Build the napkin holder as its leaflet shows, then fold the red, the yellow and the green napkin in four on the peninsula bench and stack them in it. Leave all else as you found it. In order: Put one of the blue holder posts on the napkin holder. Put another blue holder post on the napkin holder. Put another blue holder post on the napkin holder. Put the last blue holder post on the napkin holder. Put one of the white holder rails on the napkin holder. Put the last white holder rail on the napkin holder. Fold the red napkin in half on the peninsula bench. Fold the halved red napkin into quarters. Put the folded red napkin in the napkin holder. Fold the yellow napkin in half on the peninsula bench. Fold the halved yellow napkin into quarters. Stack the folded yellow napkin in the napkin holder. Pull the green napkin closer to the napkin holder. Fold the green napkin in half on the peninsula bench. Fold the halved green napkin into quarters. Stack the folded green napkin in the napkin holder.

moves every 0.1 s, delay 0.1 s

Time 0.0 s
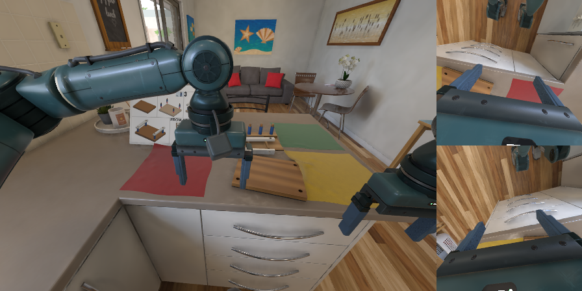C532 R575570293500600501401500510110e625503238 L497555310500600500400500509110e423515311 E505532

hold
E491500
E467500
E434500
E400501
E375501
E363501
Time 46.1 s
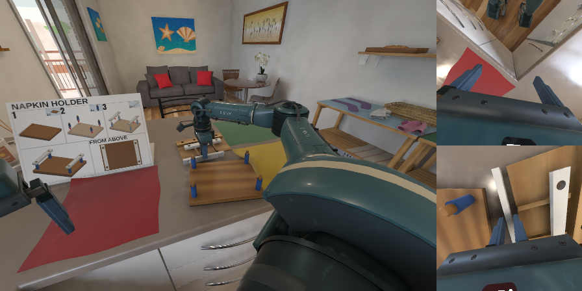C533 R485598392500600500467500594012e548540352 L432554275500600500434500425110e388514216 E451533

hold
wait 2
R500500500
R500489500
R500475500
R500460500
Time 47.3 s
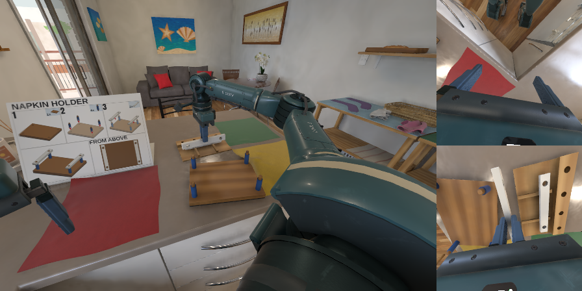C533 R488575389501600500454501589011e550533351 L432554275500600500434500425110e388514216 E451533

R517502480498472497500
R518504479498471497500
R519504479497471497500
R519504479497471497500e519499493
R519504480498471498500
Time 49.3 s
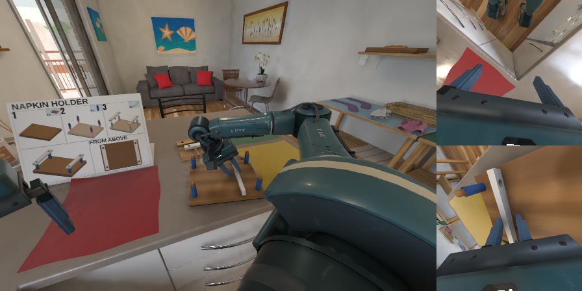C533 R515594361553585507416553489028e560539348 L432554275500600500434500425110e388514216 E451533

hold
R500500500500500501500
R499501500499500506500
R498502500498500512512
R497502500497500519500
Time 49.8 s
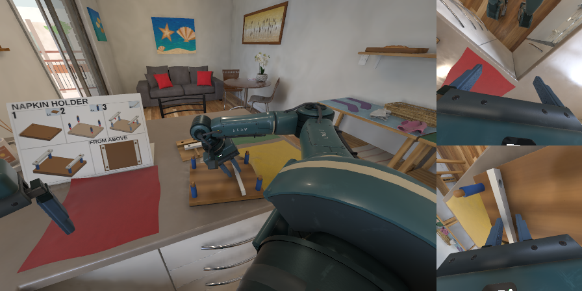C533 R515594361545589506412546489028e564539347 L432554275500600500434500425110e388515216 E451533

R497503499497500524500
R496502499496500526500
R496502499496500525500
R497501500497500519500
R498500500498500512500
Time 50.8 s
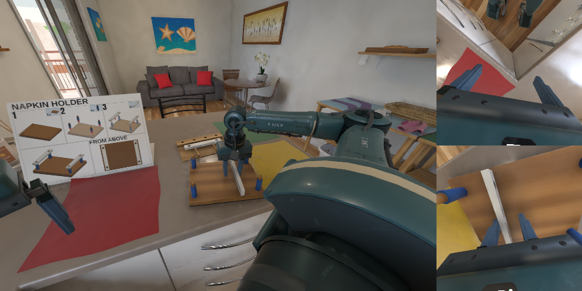C533 R513595361500600500401500487040e583538335 L432554275500600500434500425110e388515216 E451533

R499497500
R497494499
R495493499
R493495499
R492497499
R493499499
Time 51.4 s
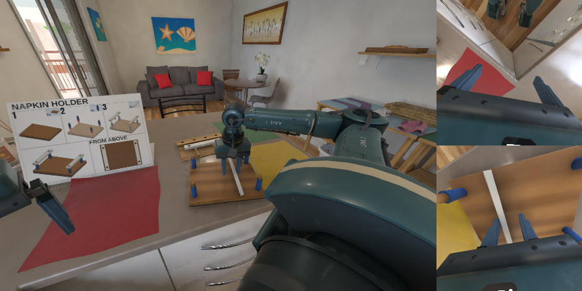C533 R510592360500600500401500487040e581538336 L432554275500600500434500425110e388514216 E451533

R496500499
R499500500
hold
hold
hold
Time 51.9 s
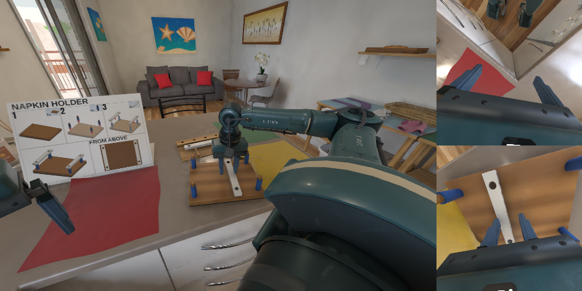C533 R509592360500600500401500487040e580538337 L432554275500600500434500425110e388515216 E451533

R506504501500501500500
R512508502
R510512501
R504513500
R501509500
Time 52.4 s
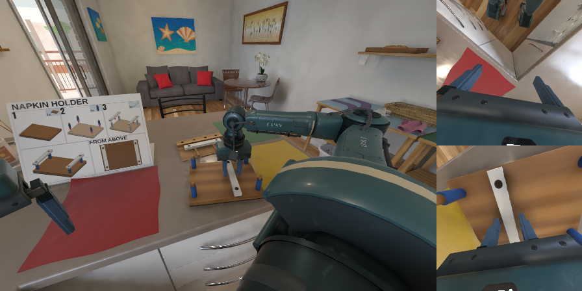C533 R512597360500600500401500488040e583538335 L432554275500600500434500425110e388515216 E451533

hold
R500500500
R499500500500500500460
hold
hold
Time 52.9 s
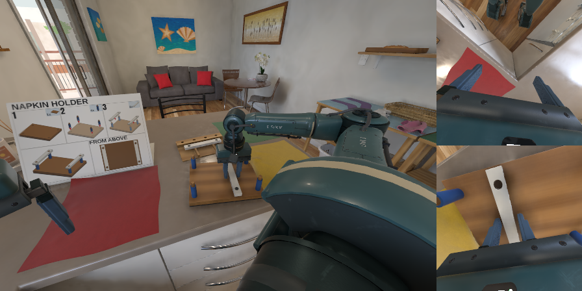C533 R512598360500600500401500488026e583538335 L432554275500600500434500425110e388515216 E451533

hold
hold
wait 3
R500498500
R500487500
R501473501
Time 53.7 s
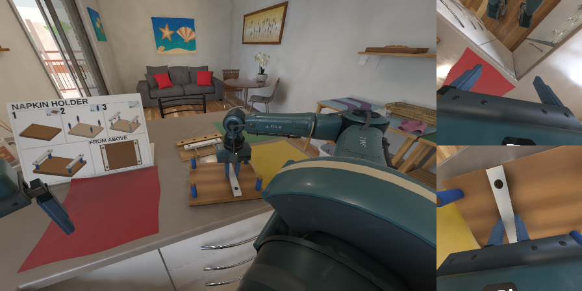C533 R512596360500600500401500488023e583538335 L432554275500600500434500425110e388514216 E451533

R503461501
R509456502
R526467504
R541483505e523505478 Le500499500
R541495505
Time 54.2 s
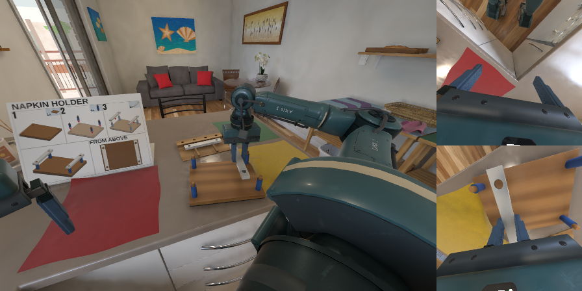C533 R522579362500600500401500488023e589539330 L432555275500600500434500425110e388515216 E451533

R531499504
R517502503
R507503501
R501502500500500499500
hold
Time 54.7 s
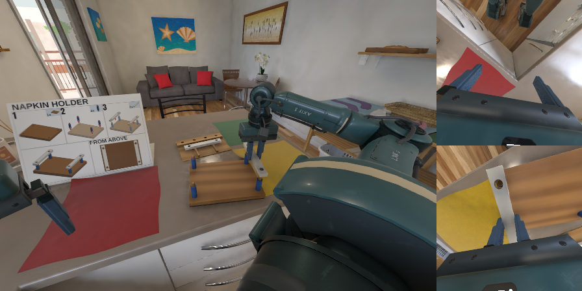C533 R531579363500600500401500488023e593540324 L432555275500600500434500425110e388515216 E451533

hold
R500500500
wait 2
R500503499
R501506498
R501507498
R500507499
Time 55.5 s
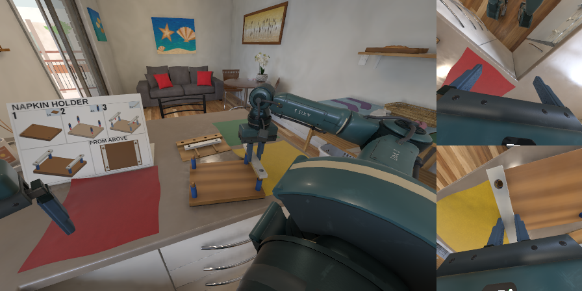C533 R531581362500600500401500488023e594540324 L432555275500600500434500425110e388515216 E451533

R500507500
R500508501
R500511500
R500514500
R500518500
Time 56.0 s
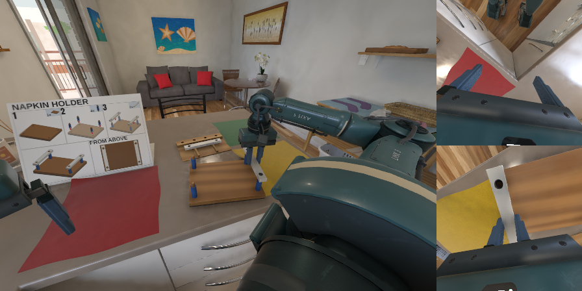C533 R531585362500600500401500488023e594540323 L432555275500600500434500425110e388515216 E451533

R500517500
R501515500
R501516500
hold
hold
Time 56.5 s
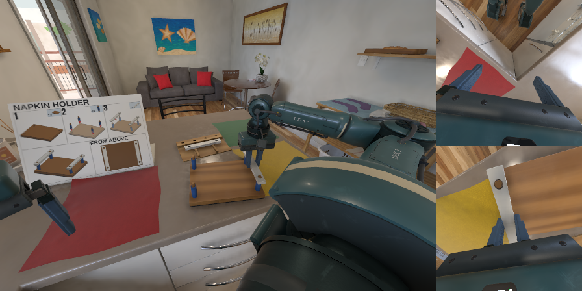C532 R531587363500600501401500488023e594540324 L432555275500600501434501425110e388515217 E451533

R501510500498500500521
R501505500
R501498501500500500500
R500493499
R500486499
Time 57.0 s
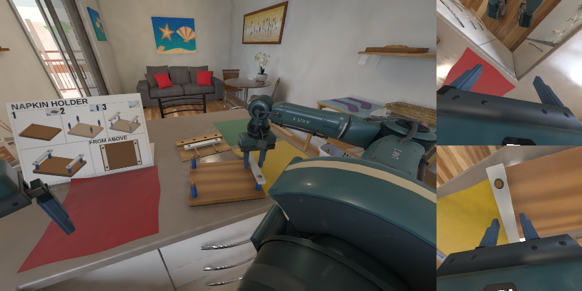C533 R531587362500600500401500488044e594540323 L432555275500600500434500425110e388514216 E451533

R498478502500501500494
R493473507500505500500
R487476514500509500500
R477489525500516500500
R470502534500523500500
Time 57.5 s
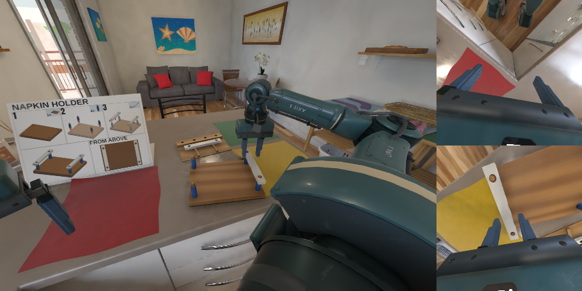C533 R526577368500600500400500501038e588538330 L432555275500600500434500425110e388514216 E451533

R466509537500526500500
R465510538500526500500
R465509538501526500500
R465509538501527500500e459496523 Le500500500
R465510539501527500500e456495521
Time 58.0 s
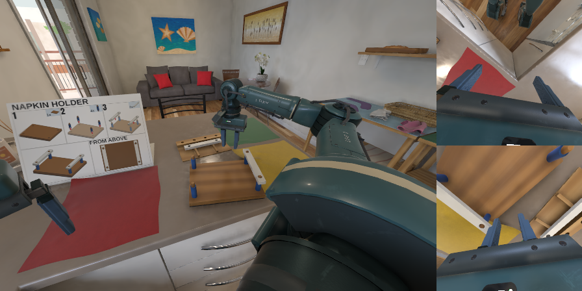C533 R508581388500600499412501547038e568537345 L432555275500600500434500425110e388514216 E451533

R465509540501526500500
R465510539501526500500
R466509538501526500500
R468509536501525500500
R470508534501523500500
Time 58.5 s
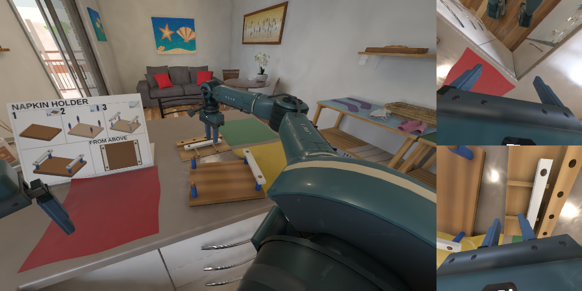C533 R490586408500600499443501582038e540536353 L432555275500600500434500425110e388514216 E451533

R476507528502518500500
R483505519502512500500
R492503511501506500500
hold
hold
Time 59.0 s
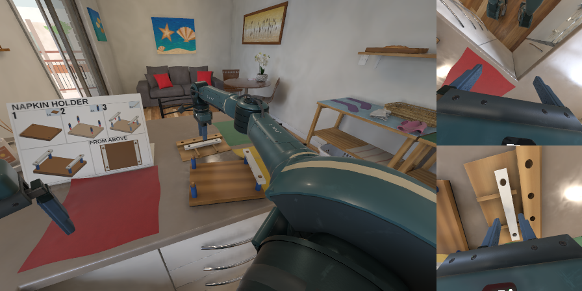C533 R483588417500600499460501592038e521536352 L432555275500600500434500425110e388514216 E451533

hold
hold
R500506500500501500495
R499513500
R499520500500501500500
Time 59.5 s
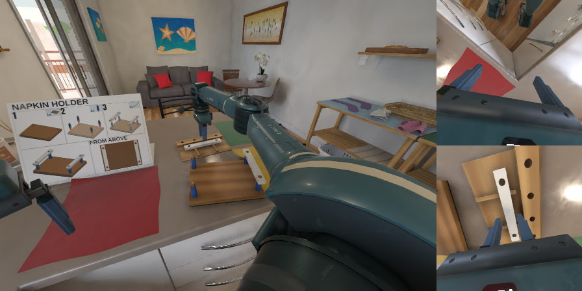C533 R483590417500600500461500592033e521538353 L432555275500600500434500425110e388514216 E451533

R499521500500501500500
R500519500
R500514500500501500467
R500507500
R500502500
